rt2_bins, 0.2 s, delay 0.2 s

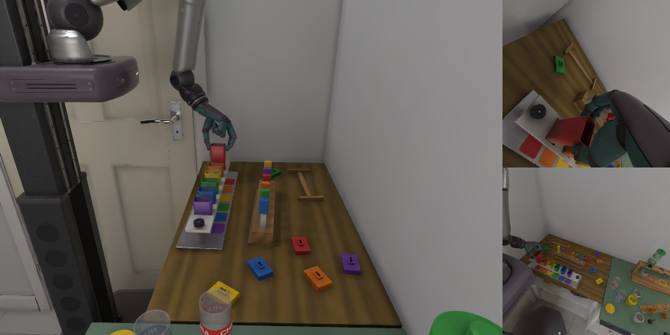R 376 102 130, -3 -39 -92, 100 -8 0, 41, tips 15 20 124, 23 76 125, 7 76 125, -10 43 56, -22 42 51. Camera 438 -843 493, 4 91 -42, 100 -4 1

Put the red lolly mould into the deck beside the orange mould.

0 129 128 123 128 128 128 185 128 128 128 128 128 128 128 128 128 128 128 128 128 128 128
